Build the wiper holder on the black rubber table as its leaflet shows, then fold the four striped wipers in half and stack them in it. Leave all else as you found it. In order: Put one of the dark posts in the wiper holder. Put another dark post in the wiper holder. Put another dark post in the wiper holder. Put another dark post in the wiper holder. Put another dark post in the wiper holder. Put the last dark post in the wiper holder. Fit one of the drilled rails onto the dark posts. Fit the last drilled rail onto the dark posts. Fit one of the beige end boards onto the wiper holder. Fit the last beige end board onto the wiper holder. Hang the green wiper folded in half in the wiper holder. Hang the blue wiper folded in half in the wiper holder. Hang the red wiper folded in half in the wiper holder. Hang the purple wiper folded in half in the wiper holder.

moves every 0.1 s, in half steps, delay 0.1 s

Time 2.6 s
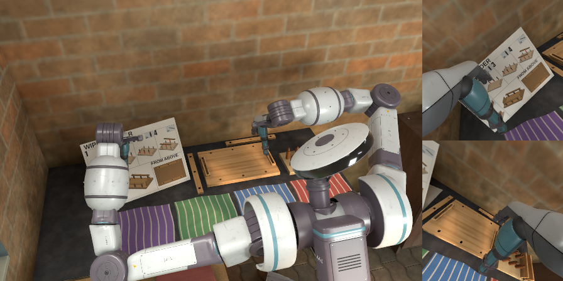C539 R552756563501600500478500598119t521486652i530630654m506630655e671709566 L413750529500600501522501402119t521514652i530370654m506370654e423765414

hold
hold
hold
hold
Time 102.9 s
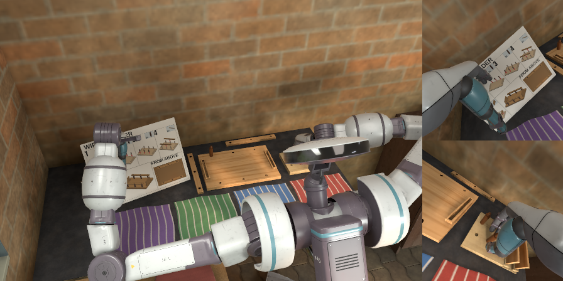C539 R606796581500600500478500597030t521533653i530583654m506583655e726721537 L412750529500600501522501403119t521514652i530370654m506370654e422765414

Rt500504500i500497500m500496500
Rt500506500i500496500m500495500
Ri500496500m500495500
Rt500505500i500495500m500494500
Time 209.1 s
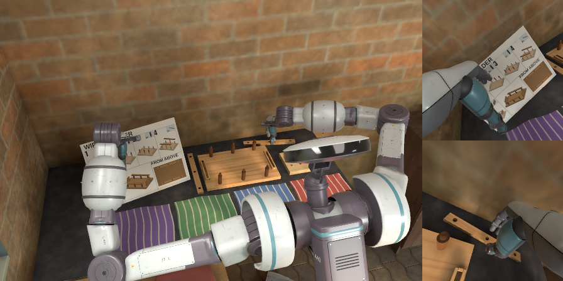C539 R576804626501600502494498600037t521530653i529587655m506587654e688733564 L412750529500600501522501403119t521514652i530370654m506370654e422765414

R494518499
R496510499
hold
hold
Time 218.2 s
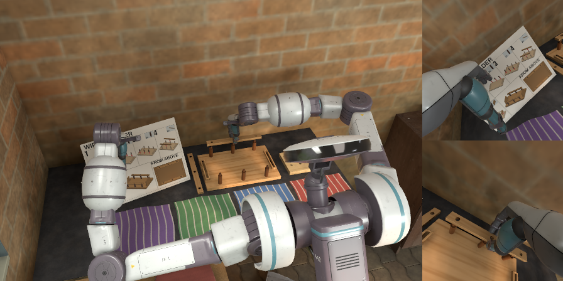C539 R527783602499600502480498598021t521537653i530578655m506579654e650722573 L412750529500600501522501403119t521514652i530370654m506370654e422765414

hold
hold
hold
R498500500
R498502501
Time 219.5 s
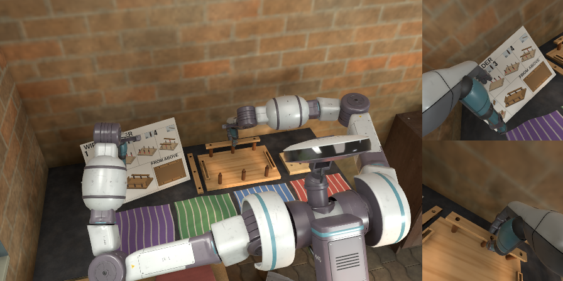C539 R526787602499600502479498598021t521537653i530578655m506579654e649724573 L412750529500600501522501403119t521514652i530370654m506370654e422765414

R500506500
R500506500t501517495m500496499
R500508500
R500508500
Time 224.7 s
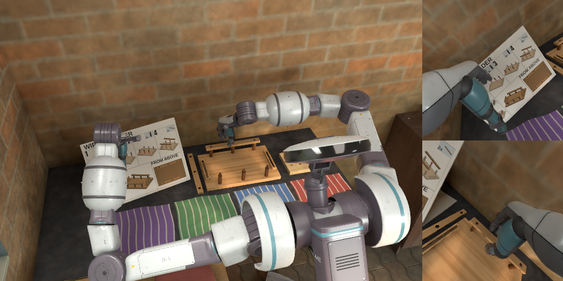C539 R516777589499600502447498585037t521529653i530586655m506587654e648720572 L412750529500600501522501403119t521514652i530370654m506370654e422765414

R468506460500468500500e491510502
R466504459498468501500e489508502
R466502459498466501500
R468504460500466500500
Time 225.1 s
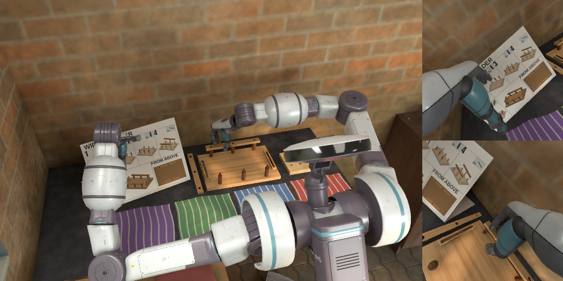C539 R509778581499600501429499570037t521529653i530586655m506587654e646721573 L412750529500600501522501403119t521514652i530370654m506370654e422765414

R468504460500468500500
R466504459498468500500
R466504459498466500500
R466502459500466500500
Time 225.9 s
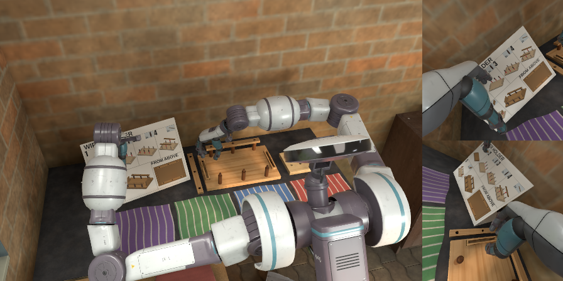C539 R496779564500600501405500530037t521529653i530586655m506587654e636725573 L412750529500600501522501403119t521514652i530370654m506370654e422765414

R468504460500468500500e471512500
R467504457500468500500
R466504459500468500500
R467516457498466500500
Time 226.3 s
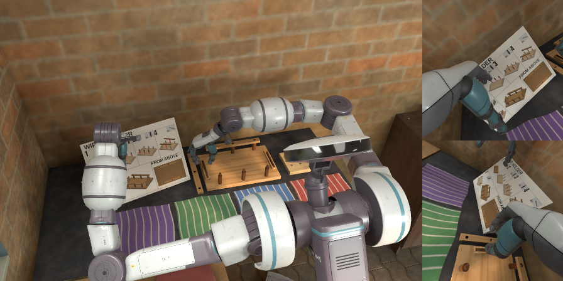C539 R490780557500600501401500511037t521529653i530586655m506587654e631727573 L412750529500600501522501403119t521514652i530370654m506370654e422765414

R468530454498468500500
R468546452498470500500
R471556450500470500500e462542495
R475564457500474500500e464542496
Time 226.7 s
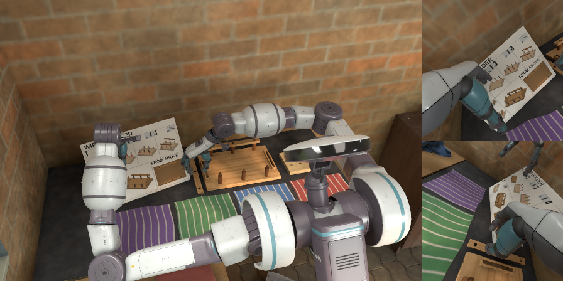C539 R484786548501600500401501488037t521529653i530586655m506587654e623734573 L412750529500600501522501403119t521514652i530370654m506370654e422765414

R484564472500484502500e478538497
R491556484500492502500
R497540495
R499528498500500500500
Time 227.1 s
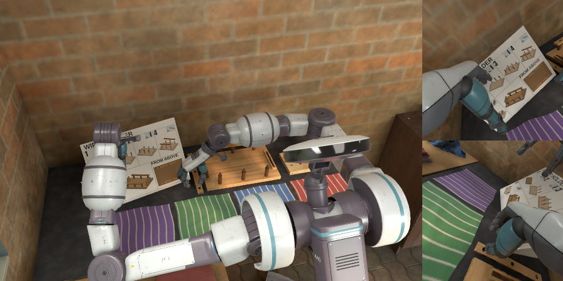C539 R481798542500600500403500477037t521529653i530586655m506587654e618741572 L412750529500600501522501403119t521514652i530370654m506370654e422765414

hold
hold
hold
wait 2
R500504502
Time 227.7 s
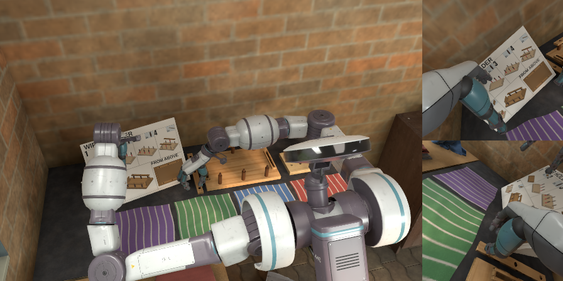C539 R481801542500600500403500478037t521529653i530586655m506587654e618743572 L412750529500600501522501403119t521514652i530370654m506370654e422765414

R500508502
R499512504
R499510504
R500510502
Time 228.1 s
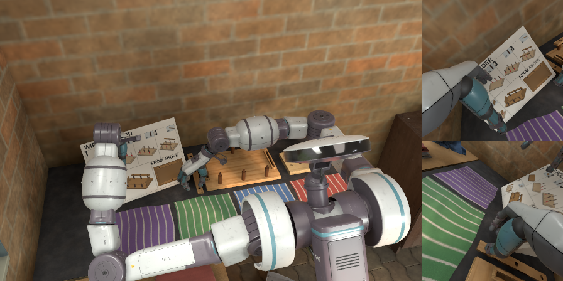C539 R480802543500600500403500478037t521529653i530586655m506587654e618744572 L412750529500600501522501403119t521514652i530370654m506370654e422765414

R500510500
R500510500
R500510500
R500508500
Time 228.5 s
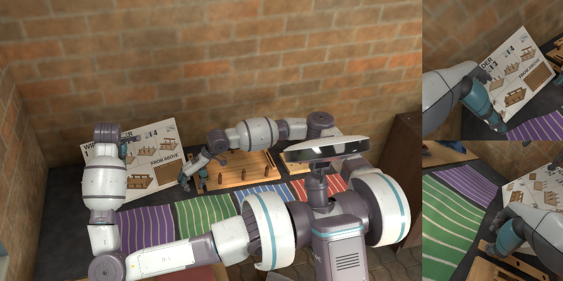C539 R480804543500600500403500478037t521529653i530586655m506587654e618746572 L412750529500600501522501403119t521514652i530370654m506370654e422765414

R500500500
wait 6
R500502500
hold
R500504500
hold
hold
R500506500
Rt500499501
R498504500
R494504499
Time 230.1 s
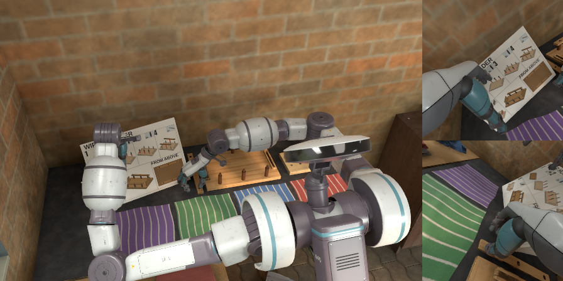C539 R480804543500600500403500478037t521530653i530586655m506587654e617746571 L412750529500600501522501403119t521514652i530370654m506370654e422765414

R492506498
R490506498
R488506497
R484506496t500503499
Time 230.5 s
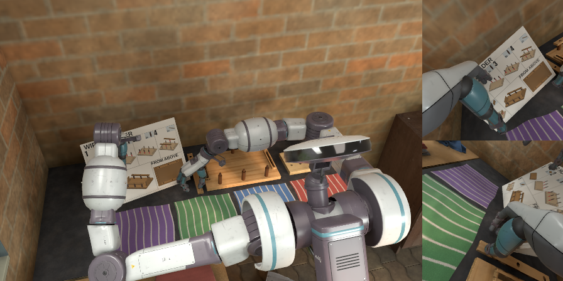C539 R479804543501600500402501478040t521527654i530586655m506587654e616746571 L412750529500600501522501403119t521514652i530370654m506370654e422765414

R484506496t500504499
R486504497
R490504498
R492504498t501503499
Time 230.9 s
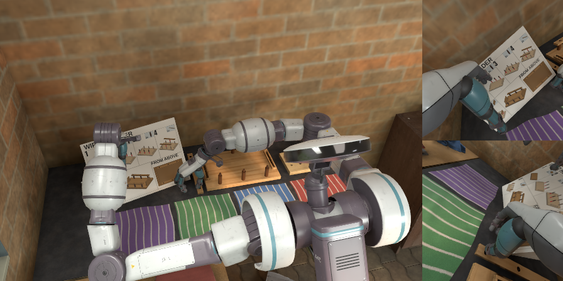C539 R477805542501600500402501478039t521528654i530586655m506587654e613746571 L412750529500600501522501403119t521514652i530370654m506370654e422765414

R492504498t501505499
hold
Rt501507499
hold
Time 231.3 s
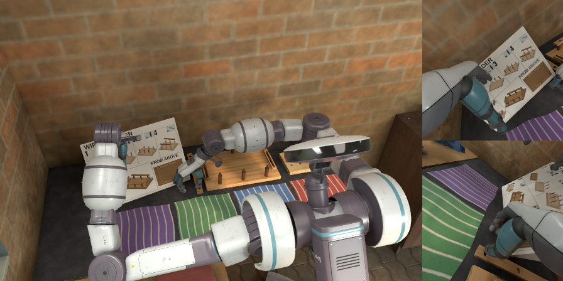C539 R476804542501600500402501478040t521526653i530586655m506587654e612746570 L412750529500600501522501403119t521514652i530370654m506370654e422765414

Rt501507499
R498506500
Rt501501501
R500504500
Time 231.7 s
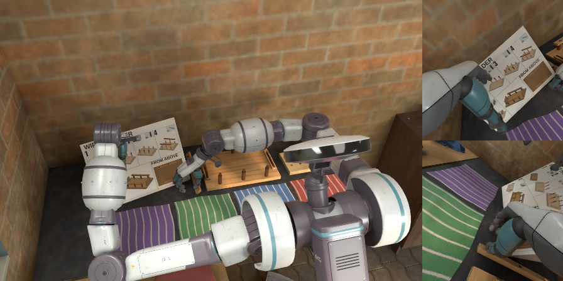C539 R475805542501600500402501478034t521532652i530586655m506587654e612746570 L412750529500600501522501403119t521514652i530370654m506370654e422765414

R504502501t501500501
R508502502t501498501
R512502503
R514502503t501495501
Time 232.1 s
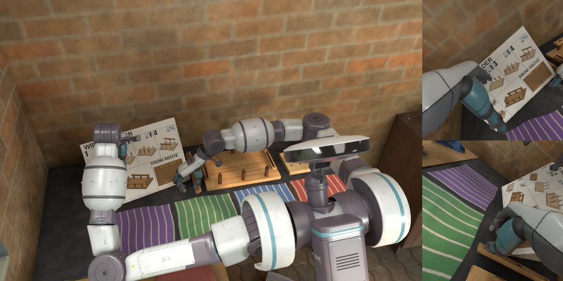C539 R476804542500600500402500478032t521534653i530586655m506587654e613746571 L412750529500600501522501403119t521514652i530370654m506370654e422765414

R516500504
R516498504t500497500
R518496504
R518496504t499499499
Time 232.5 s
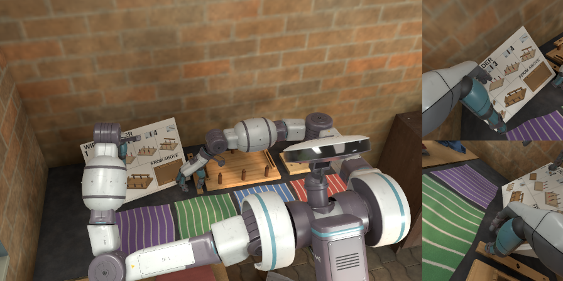C539 R480804543500600500402500478037t522529654i530586655m506587654e617747571 L412750529500600501522501403119t521514652i530370654m506370654e422765414

R518494504
R518496504
R516500504
R514502503
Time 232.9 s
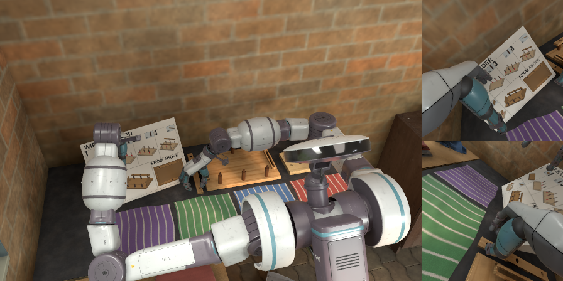C539 R483803543500600500402500478037t521529653i530586655m506587654e621747572 L412750529500600501522501403119t521514652i530370654m506370654e422765414

hold
hold
hold
hold
R500502500
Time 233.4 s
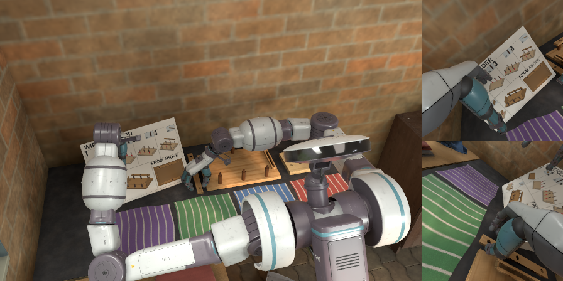C539 R484804544500600500403500478037t521529653i530586655m506587654e622747572 L412750529500600501522501403119t521514652i530370654m506370654e422765414

R500504500
R500506500e500496500
R500506500
R500506500t500500501
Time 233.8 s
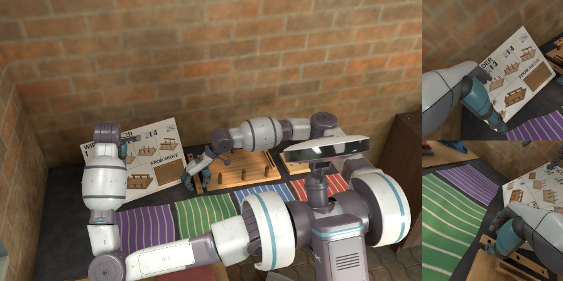C539 R484804544500600500403500478037t521529653i530586655m506587654e622747572 L412750529500600501522501403119t521514652i530370654m506370654e422765414

R500506500
hold
R500504500
R500506500
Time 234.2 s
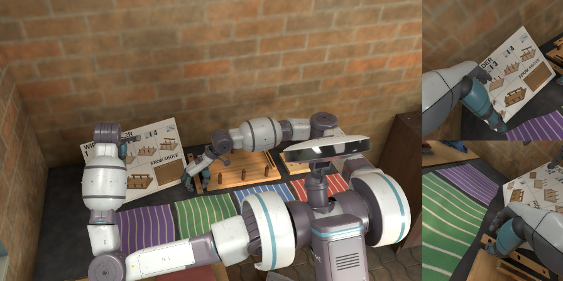C539 R484805544500600500403500478036t521530653i530586655m506587654e621747572 L412750529500600501522501403119t521514652i530370654m506370654e422765414

R502508500t500498500
R500500500
hold
Rt500497500
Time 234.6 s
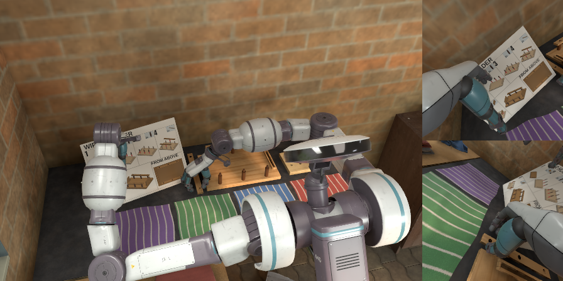C539 R484806544500600500403500478036t521530653i530586655m506587654e621747572 L412750529500600501522501403119t521514652i530370654m506370654e422765414

Rt500497500
R502500500
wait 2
R500500500
R496500499t500496501
R492500498
R490500498
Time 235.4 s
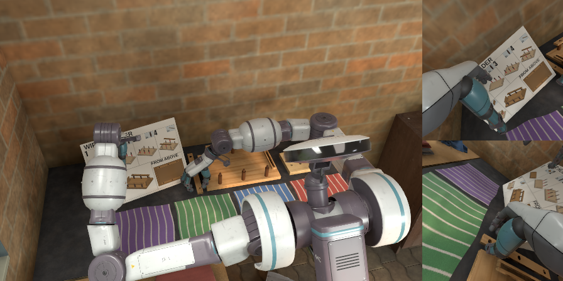C539 R484805544500600500402500478038t521528654i530586655m506587654e621747572 L412750529500600501522501403119t521514652i530370654m506370654e422765414

R490500498
R490500498
R490500498t500501499
R490500498t500502499
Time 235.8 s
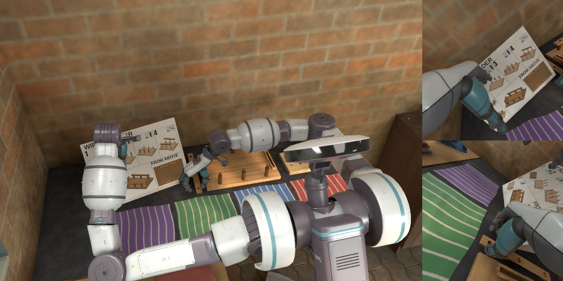C539 R482805543500600500402500478040t521526654i530586655m506587654e619747572 L412750529500600501522501403119t521514652i530370654m506370654e422765414

R490500498
R490500498t500502500
R492502498t500502500
R494502499
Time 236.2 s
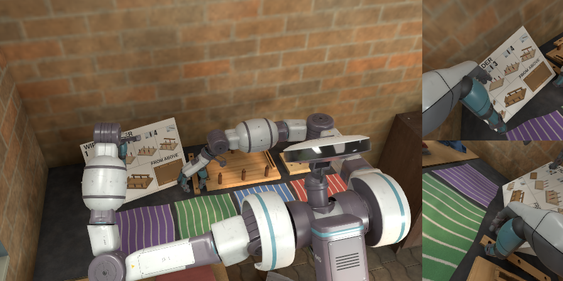C539 R480805543500600500403500478039t522528653i530586655m506587654e617748571 L412750529500600501522501403119t521514652i530370654m506370654e422765414

R496500499t499502500
hold
Rt499502500
Rt500502500
hold
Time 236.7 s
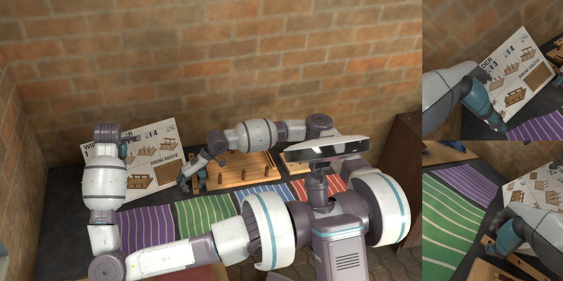C539 R479805543500600500402500478037t521529653i530586655m506587654e616748571 L412750529500600501522501403119t521514652i530370654m506370654e422765414

hold
R502500500
R503500503500502502500
R507500504500504502500t500499500
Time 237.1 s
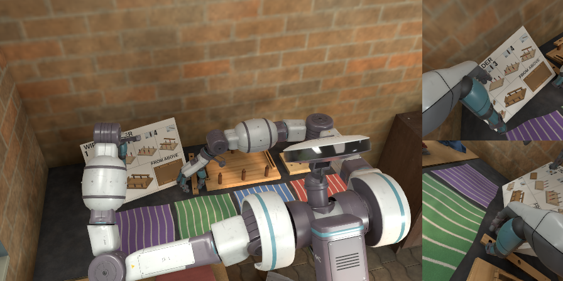C539 R480805543500600500402500478036t521531653i530586655m506587654e617748571 L412750529500600501522501403119t521514652i530370654m506370654e422765414

R507500506498506501500
R506500510
R505500513500504502500
R503500513500504502500
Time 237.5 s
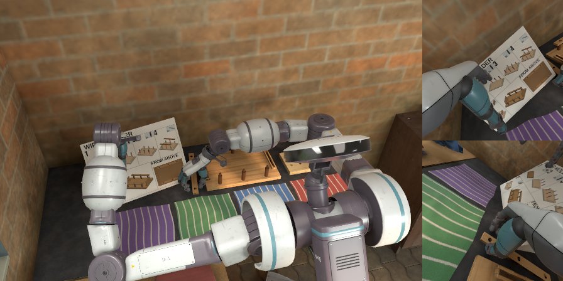C539 R481805544499600499402498481036t521530653i530586655m506587654e619748572 L412750529500600501522501403119t521514652i530370654m506370654e422765414

R501500513500504500500
R500500510500504500500
R499500512502504500500
R501502513500504502500e506494501
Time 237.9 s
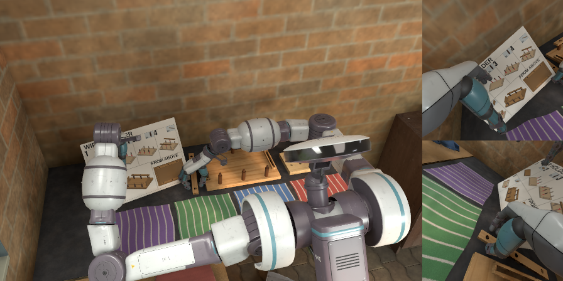C539 R481805547498600499401498484037t521530653i530586655m506587654e620749572 L412750529500600501522501403119t521514652i530370654m506370654e422765414

R501502513500504502500e506494501
R502504509
R501508506500502500500
R499510504
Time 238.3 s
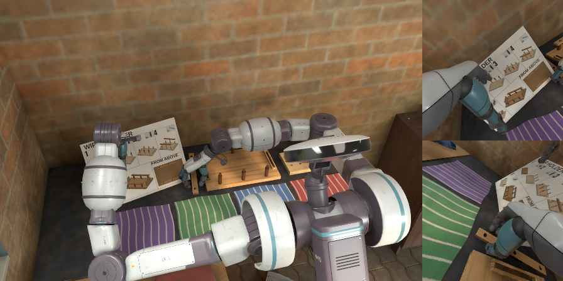C539 R481806549497600499401497486037t521530653i530586655m506587654e621748572 L412750529500600501522501403119t521514652i530370654m506370654e422765414

R500510502
R500508500
R500506500
R500500500
Rt500499500
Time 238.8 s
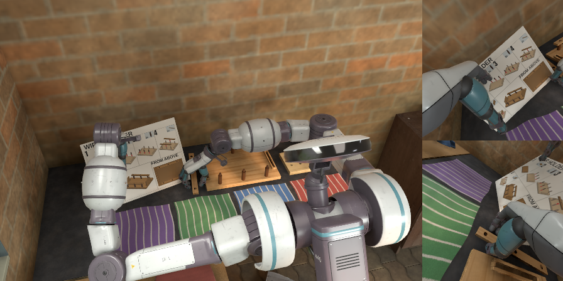C539 R481807549498600499401497486036t521530653i530586655m506587654e621749572 L412750529500600501522501403119t521514652i530370654m506370654e422765414

hold
hold
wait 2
Rt500503500i500497500m500496500
R502500500t500505500i500495500m500495500
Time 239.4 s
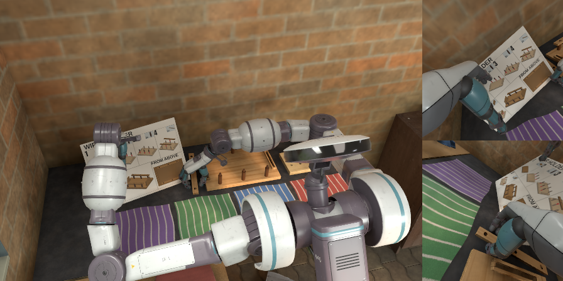C539 R481807549497600499401497486037t521529653i530586655m506587654e621749572 L412750529500600501522501403119t521514652i530370654m506370654e422765414

Rm500495500
R504500501t500505500i500495500m500495500
Rt500504500i500495500m500495500
Rt500504500i500495500m500495500
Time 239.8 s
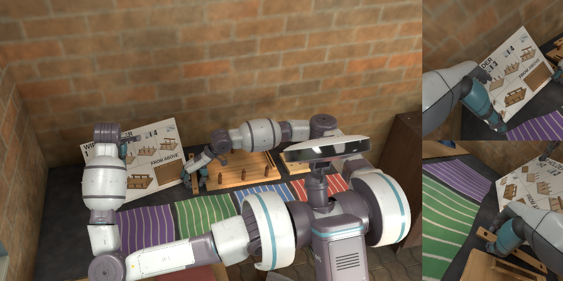C539 R482807549497600499401497486025t521535653i530581655m506581655e621749572 L412750529500600501522501403119t521514652i530370654m506370654e422765414

Rt500499500i500499500m500499500
R501502502t501508498i500496499m500498499
Rt502516496i500492497m500496498
R500504500t502522494i500488496m501494497
Rt502520494
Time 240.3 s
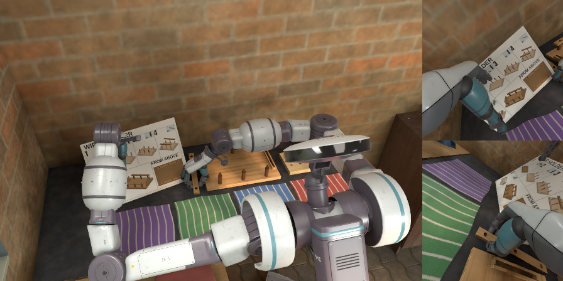C539 R482807549497600499401497486022t521536653i530578655m506579655e622749572 L412750529500600501522501403119t521514652i530370654m506370654e422765414

Rt502521494i499487496m500492497
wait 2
R500502500
R500500500
R500496500
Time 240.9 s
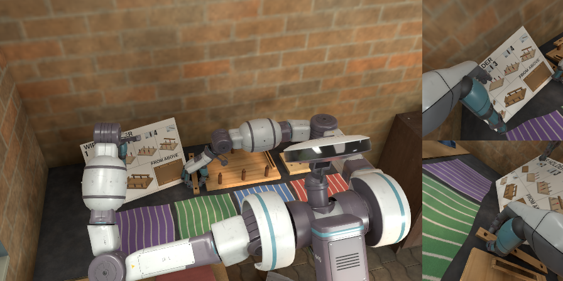C539 R482807549498600499401498486020t521537653i529578654m505578654e622749572 L412750529500600501522501403119t521514652i530370654m506370654e422765414

R500494500
R500490500
R500488500
R500484500
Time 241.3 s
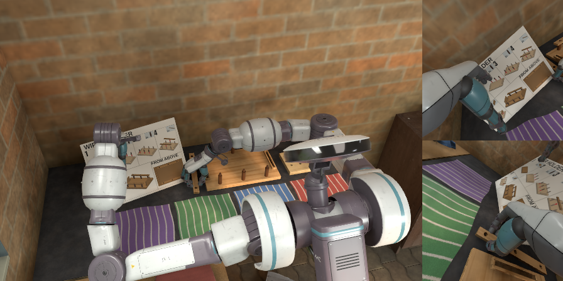C539 R482806549497600499401497486020t521537653i529578654m505578654e622749572 L412750529500600501522501403119t521514652i530370654m506370654e422765414

R502482500
R502480500
R502480500
R502480500
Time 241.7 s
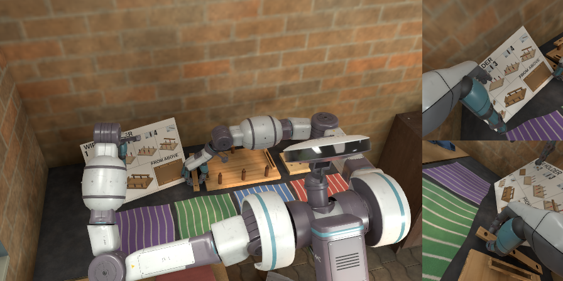C539 R482802549497600499401497486020t521537653i529578654m505578654e622747572 L412750529500600501522501403119t521514652i530370654m506370654e422765414

R502482500
R500488500
Rt501515495i500489497m501491497
Rt501513496i500486496m501497500
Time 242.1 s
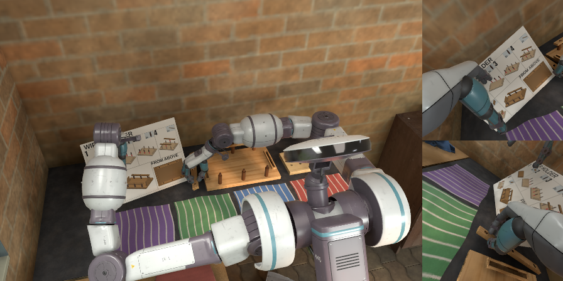C539 R482799549497600499401497486009t522545651i529576654m505573652e622746572 L412750529500600501522501403119t521514652i530370654m506370654e422765414

Ri500485495
Rt502514496i500487496m500497500
Rt502515495i500486495
R503498497
